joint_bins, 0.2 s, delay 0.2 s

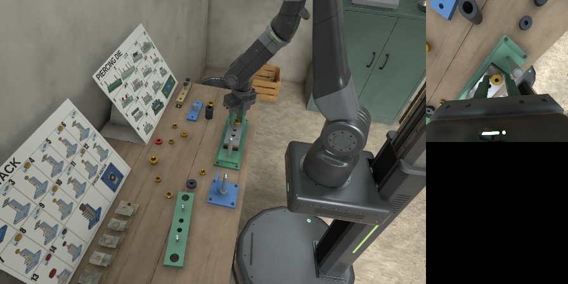R joints 20 35 114 0 32 -149, 366 -183 71, 0 0 -100, -77 -64 0, 35. Torso joints 465. Base. Camera 381 665 775, 6 -71 -70, -99 -14 6

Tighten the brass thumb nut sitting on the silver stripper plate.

128 127 128 128 129 119 41 128 128 128 128
